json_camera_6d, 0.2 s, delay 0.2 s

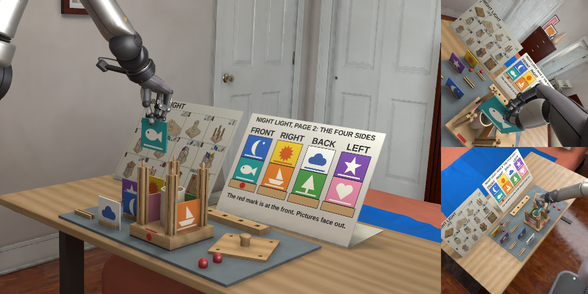R -151 -62 1455, -3 98 21, 68 -13 73, 0, tips 12 31 105, 20 44 106, 5 44 106, -8 36 48. Base. Camera 526, 4 -98 -20
{"arm": {"position": [-0.151, -0.062, 1.455], "rotation": [-0.736, -0.166, 0.656, 0.676, -0.132, 0.725], "gripper": 0.000, "thumb": [0.012, 0.031, 0.105], "index": [0.020, 0.044, 0.106], "middle": [0.005, 0.044, 0.106], "ring": [-0.008, 0.036, 0.048]}, "base": [0.000, 0.000, 0.000]}

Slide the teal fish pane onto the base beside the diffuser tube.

{"arm": {"position": [-0.142, -0.034, 1.442], "rotation": [-0.735, -0.162, 0.658, 0.677, -0.125, 0.726], "gripper": 0.000, "thumb": [0.013, 0.039, 0.102], "index": [0.019, 0.041, 0.104], "middle": [0.005, 0.041, 0.104], "ring": [-0.008, 0.036, 0.048]}, "base": [0.000, 0.000, 0.000]}
